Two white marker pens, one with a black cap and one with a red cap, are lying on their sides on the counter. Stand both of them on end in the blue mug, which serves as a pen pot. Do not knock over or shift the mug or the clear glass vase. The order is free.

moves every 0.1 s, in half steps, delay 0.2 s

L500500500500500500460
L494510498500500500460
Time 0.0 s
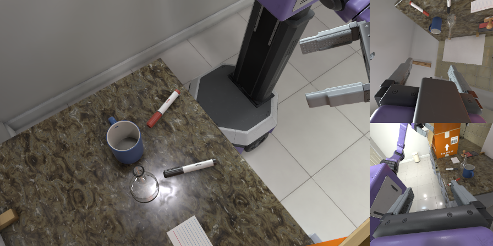C564 R491602433548542423415502447094e472610553 L550599322414550506492498400094e642635350

L482524497501500498469
L467552492500496492500
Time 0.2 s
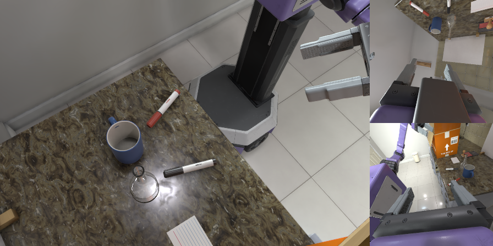C564 R491602433548542423415502447094e472610553 L550599322414550506492498400058e642635350

L450580487503492484500
L436608483503486476500
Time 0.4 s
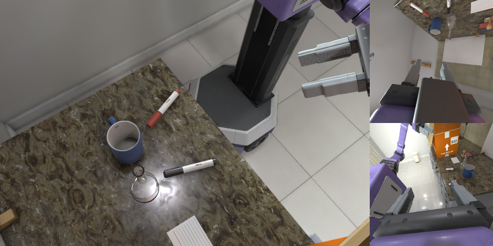C564 R491602433548542423415502447094e472610553 L549601322414551506492498400042e643636350

L430626481503482470500
L430634481504480466500
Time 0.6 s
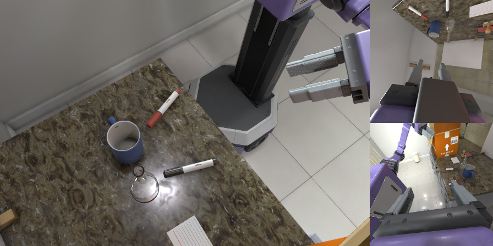C564 R491602433548542423415502447094e472610553 L545607321416554504494499400042e643636350

L432640482505480464500
L437644481505478462500
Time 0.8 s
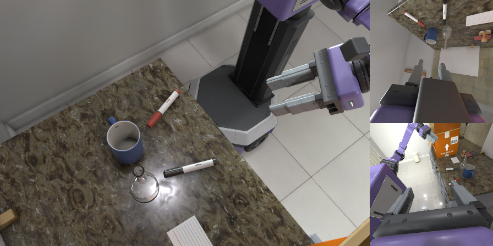C564 R491602433548542423415502447094e472610553 L539617319421561501499500400042e642635349

L441646482504478459500
L446648484504478459500
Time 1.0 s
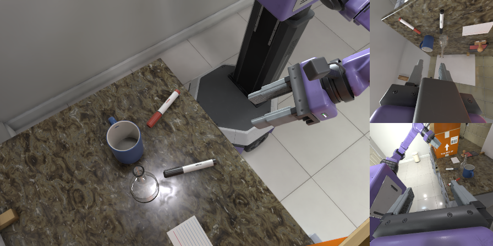C564 R491602433548542423415502447094e472610553 L534628318427569498504502400042e641633348

L450650485504478459500
L458650486504478459500
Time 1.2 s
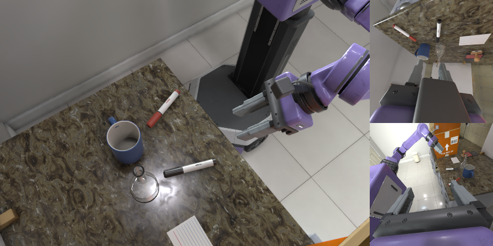C564 R491602433548542423415502447094e472610553 L530639317435576495510502401042e639629346

L465646485503478461500
L472626490503482468500
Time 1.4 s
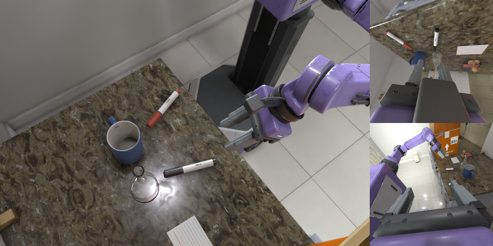C564 R491602433548542423415502447094e472610553 L526650315444583493516502401042e636625344

L481598492502486478500
L488564497
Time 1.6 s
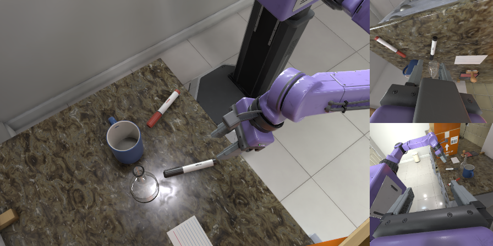C564 R491602433548542423415502448094e472610553 L523662314454588491522501402042e631621341

L495536496
L498518499
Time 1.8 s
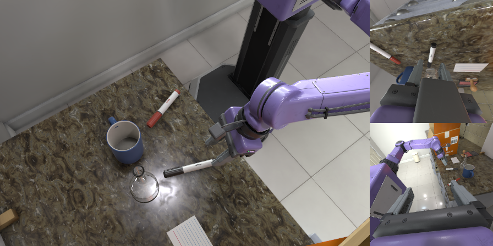C564 R491602433548542423415502447094e472610553 L521669314460591490525501403042e626618339

hold
hold
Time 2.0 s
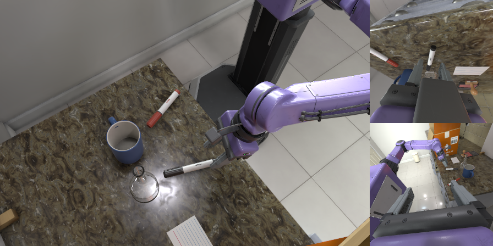C564 R491602433548542423415502447094e472610553 L521672314461591490526500403042e624617339

L498500499
hold
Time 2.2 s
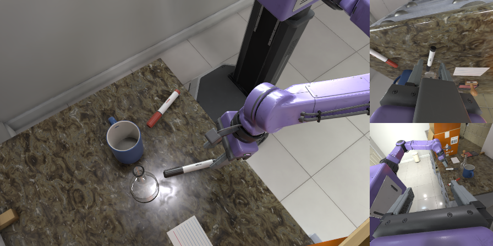C564 R491602433548542423415502447094e472610553 L521673314461591490526500403042e624617338

hold
L500502500
L498516499
L494532498
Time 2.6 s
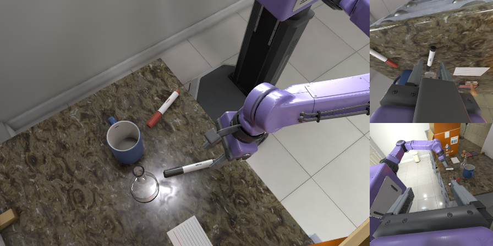C564 R491602433548542423415502447094e472610553 L521673314461591490526500403042e624617338

L490550497
L488560498
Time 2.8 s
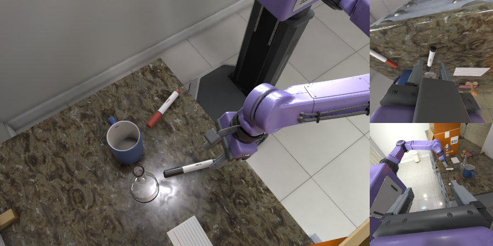C564 R491602433548542423415502447094e472610553 L520674314461591489526500403042e624617338

L488558498501500498500
L492548500
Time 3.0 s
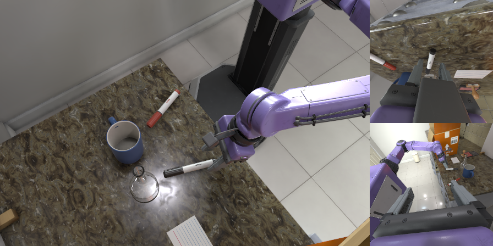C564 R491602433548542423415502447094e472610553 L520678313461591490526500403042e623617338

L494530498
hold
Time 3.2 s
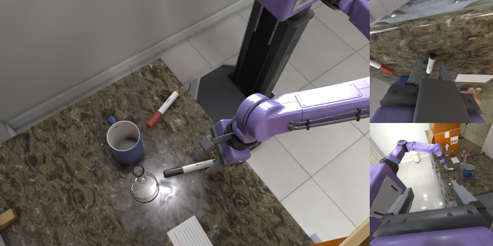C564 R491602433548542423415502447094e472610553 L519682313461592490526500403042e621617337

hold
hold
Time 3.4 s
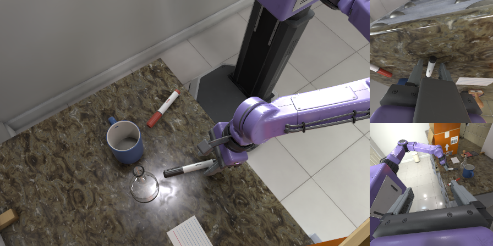C564 R491602433548542423415502447094e472610553 L518685313462592490526500403042e620617337

hold
L500500500500500500460
L499500502500500500460
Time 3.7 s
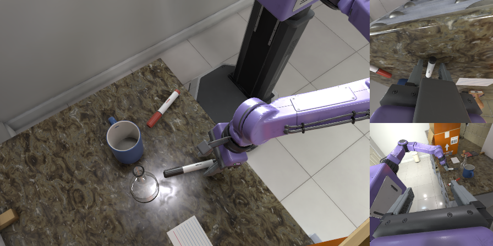C564 R491602433548542423415502447094e472610553 L518685313461592490526500403042e619617337

L500500500500500500474
hold
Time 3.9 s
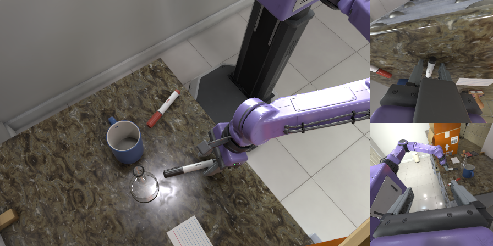C564 R491602433548542423415502447094e472610553 L518685313461592490526500403027e619617337

L500492500498502499500
L500478500496506499500
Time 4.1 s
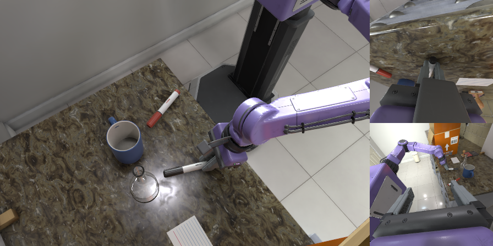C564 R491602433548542423415502447094e472610553 L518685313461592490526500403015e619617337

L499464502491512495500
L497452503484520491500
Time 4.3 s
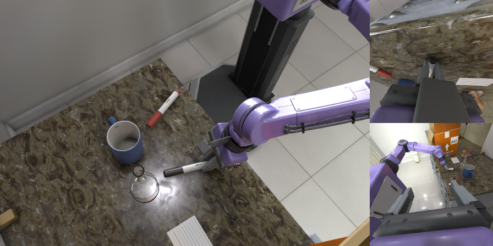C564 R491602433548542423415502447094e472610553 L518685313462592490526500403015e619617337

L496448505477528485500
L492444506474534482500
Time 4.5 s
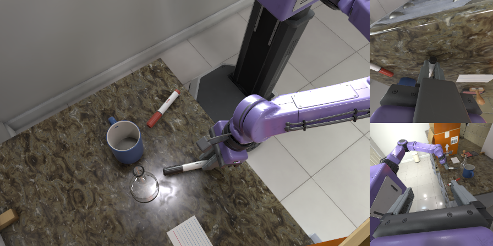C564 R491602433548542423415502447094e472610553 L518682313462592489523497403015e620616337

L489442509470538481500
L486440511470540481500
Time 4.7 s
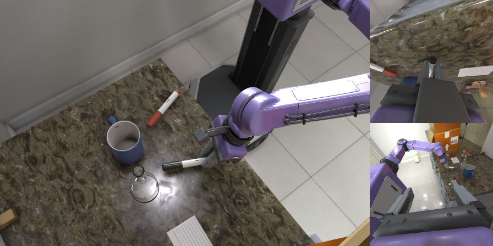C564 R491602433548542423415502447094e472610553 L518678313465592486515490402015e619615337

L484440512470540481500
L481440513471540479500
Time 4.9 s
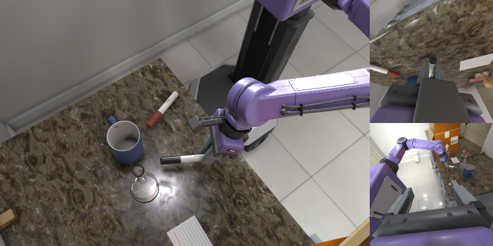C564 R491602433548542423415502447094e472610553 L517673314468593482504482402015e617612337

L479442515471538479500e464460502
L476442518468538480500e463460504
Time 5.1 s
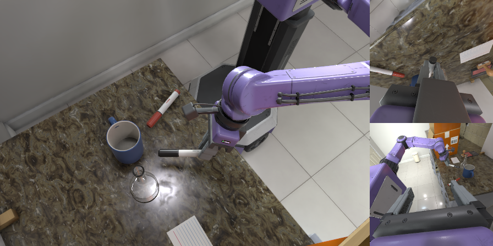C564 R491602433548542423415502447094e472610553 L516669315470593478492475404015e615609337

L473442519470538481500e465458506
L472444519470540481500e462456508
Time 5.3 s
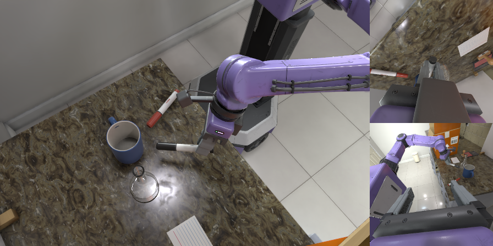C564 R491602433548542423415502447094e472610553 L514664316473593474481468407015e613606337

L469446520470540481500e459454511
L467446519470540481500e459454513
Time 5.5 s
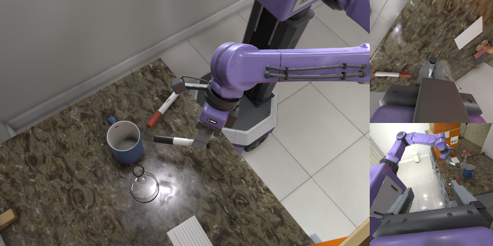C564 R491602433548542423415502447094e472610553 L512660317475592469470462413015e610603337

L465448521470540481500
L463448520470538481500
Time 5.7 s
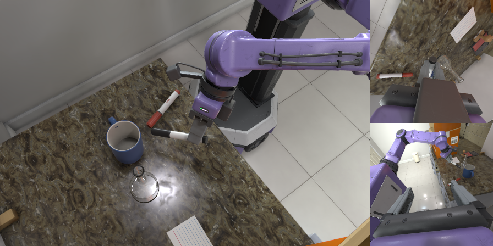C564 R491602433548542423415502447094e472610553 L510656319476590464458457420015e607599338

L461450520470538481500
L459452517470538481500
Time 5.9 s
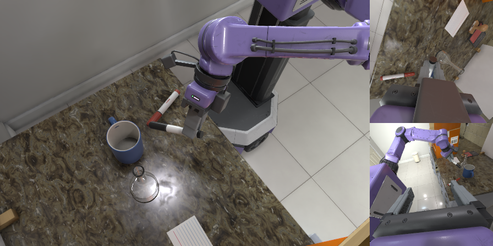C564 R491602433548542423415502447094e472610553 L507652320477588459448453429015e604596339

L458452517470540481500
L458456517470540481500
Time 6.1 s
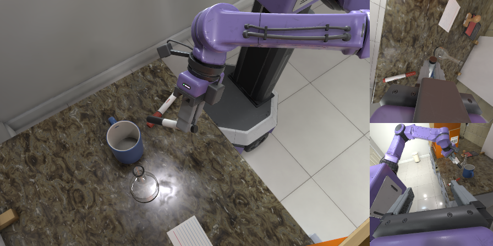C564 R491602433548542423415502447094e472610553 L504648322477586455438451438015e601592341

L456458516470540481500
L454460515468540480500
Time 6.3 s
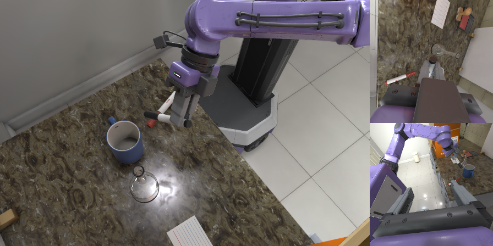C564 R491602433548542423415502447094e472610553 L501644323477584450430450449015e597589342

L452462513468540480500
L453464511470540481500
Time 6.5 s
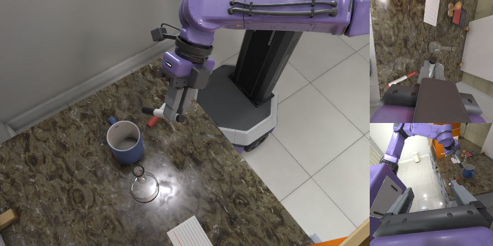C564 R491602433548542423415502447094e472610553 L497641324475581446422450461015e594586344

L453468509470540481500
L452470507470540481500
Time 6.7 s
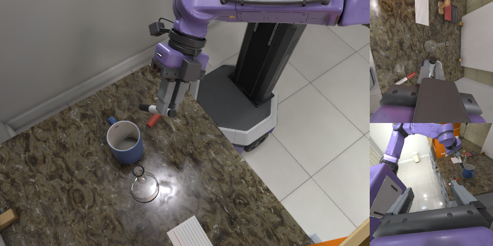C564 R491602433548542423415502447094e472610553 L493638325474577442416452474015e591583346

L451474504470540481500
L451476502470540481500
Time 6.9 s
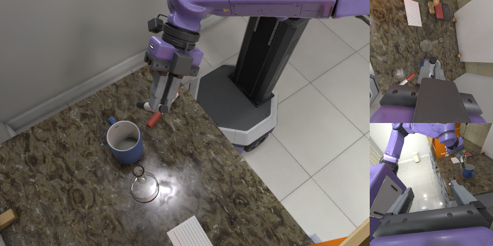C564 R491602433548542423415502447094e472610553 L490636326471574439412455487015e588581348

L451480498470538481500
L451482496470540481500
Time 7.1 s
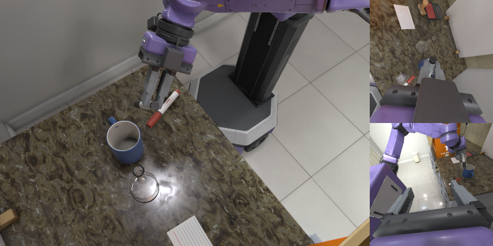C564 R491602433548542423415502447094e472610553 L486634326469571437409459500015e586580349

L452486492470540481500
L453490488470540481500
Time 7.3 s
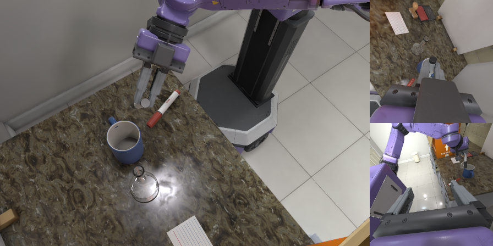C564 R491602433548542423415502447094e472610553 L482632326466567435407465513015e583579351

L453494484470540481500
L454498480470540483500
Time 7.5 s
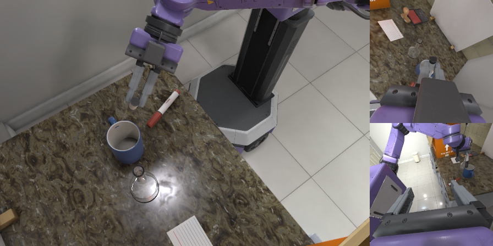C564 R491602433548542423415502447094e472610553 L478631326462564433408471525015e581578352

L455500476470538483500
L458504473470538483500
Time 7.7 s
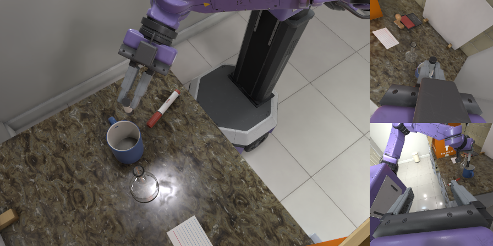C564 R491602433548542423415502447094e472610553 L475631324458561433410479537015e580578352

L463508470474532484500
L467510471481526488500
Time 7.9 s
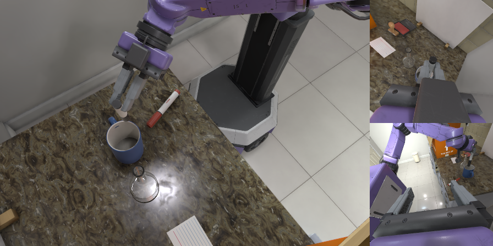C564 R491602433548542423415502447094e472610553 L471631323454558432413486548015e578579352

L476508476488518492500
L486506485493510496500
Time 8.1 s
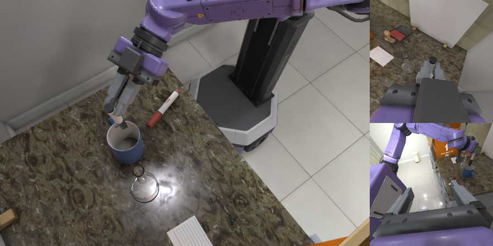C564 R491602433548542423415502447094e472610553 L468631320450555433417494556015e577580352

L494502492
hold
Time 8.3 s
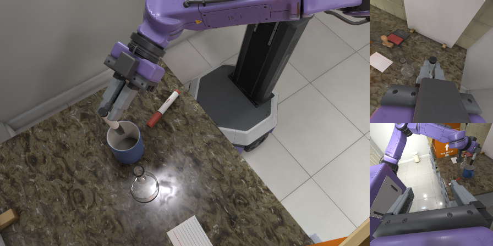C564 R491602433548542423415502447094e472610553 L466632318448554433420498560015e576581352

hold
hold
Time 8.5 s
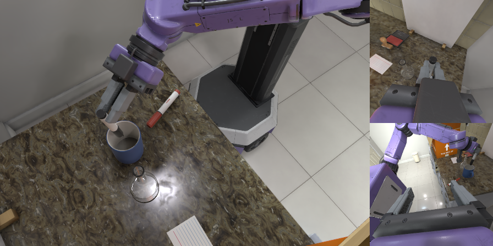C564 R491602433548542423415502447094e472610553 L466632318448553433421499561015e575581352

L500516500
L500536500
L501568498500498500500e485526487
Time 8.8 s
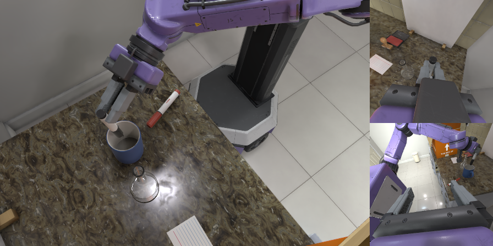C564 R491602433548542423415502447094e472610553 L466632318448553433421499561015e575581352

L501592498
L501602498
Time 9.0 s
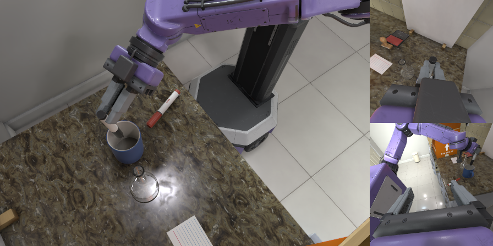C564 R491602433548542423415502447094e472610553 L466634318448553433421499561015e575582351

L501598498
L500582500
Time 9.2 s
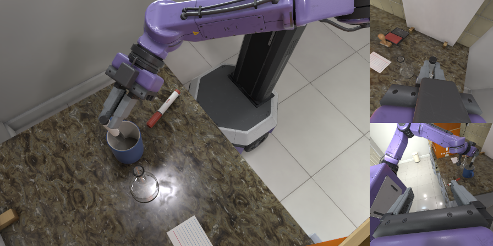C564 R491602433548542423415502447094e472610553 L466640318448553433420499560015e573584350

L500566500
L500548500
